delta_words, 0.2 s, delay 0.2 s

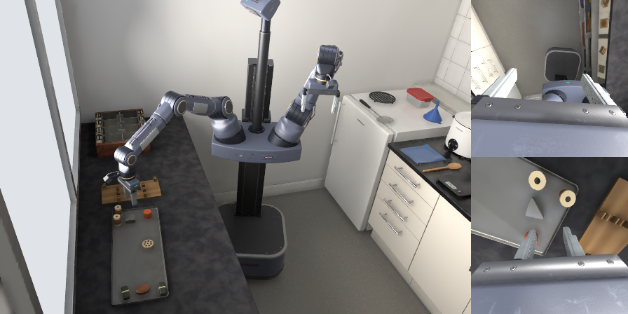R -396 1154 1363, 0 100 0, -67 0 74, 45. L 367 731 1458, 0 100 0, -100 0 2, 110. Base. Camera 1248, 3 56 83, 100 -5 0

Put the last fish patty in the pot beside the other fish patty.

R right 5 down 2 near 14 tipaway 0 L right 0 B500500500
